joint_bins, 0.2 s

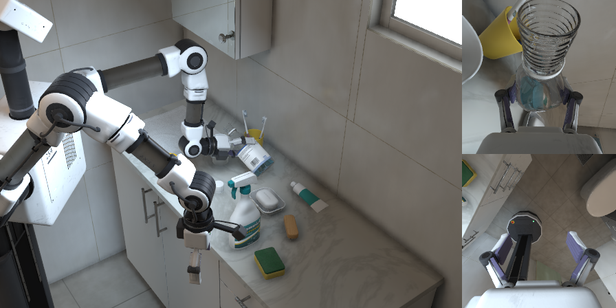R joints 145 0 98 0 -47 0, 564 -247 330, 0 0 -100, 0 -100 0, 96. L joints 103 36 111 -3 84 56, 559 530 115, 83 49 -27, 43 -25 87, 69. Torso joints 786. Camera 802 -1183 1346, -14 80 -59, 99 17 0

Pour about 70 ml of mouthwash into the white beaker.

128 128 128 128 128 128 255 128 128 128 128 128 128 154 128
